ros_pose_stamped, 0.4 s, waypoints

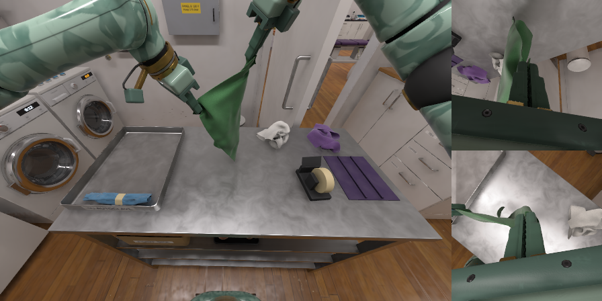R 606 -65 383, 32 35 -88, 75 -66 2, 2. L 528 80 274, 31 -34 -89, 75 66 1, 2. Base. Head 0 45. Camera 163 0 477, 71 0 -71, 0 -100 0
right_pose: {position: {x: 0.6065, y: -0.0647, z: 0.3828}, orientation: {x: -0.882, y: -0.403, z: -0.227, w: 0.094}}
right_gripper: {position: 0.0020}
left_pose: {position: {x: 0.5277, y: 0.0798, z: 0.2737}, orientation: {x: 0.404, y: 0.883, z: -0.093, w: 0.219}}
left_gripper: {position: 0.0019}
base: {forward: 0.0000, left: 0.0000, turn_left: 0.000}
head: {pan: 0.000, tilt: 0.786}

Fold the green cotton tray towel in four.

right_pose: {position: {x: 0.5978, y: -0.0819, z: 0.3625}, orientation: {x: -0.841, y: -0.511, z: -0.171, w: 0.055}}
right_gripper: {position: 0.0000}
left_pose: {position: {x: 0.5375, y: 0.0886, z: 0.2866}, orientation: {x: 0.510, y: 0.842, z: -0.057, w: 0.165}}
left_gripper: {position: 0.0000}
head: {pan: -0.001, tilt: 0.786}
